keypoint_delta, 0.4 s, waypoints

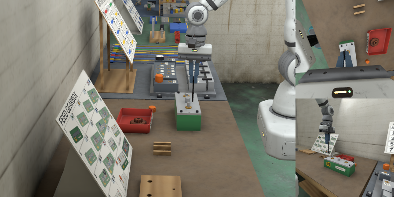R 162 483 1610, 0 100 0, -99 0 12, 4. Base. Camera 672, 0 33 95, 100 -1 0

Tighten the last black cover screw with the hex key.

R501516493496501502505501499 B500500500
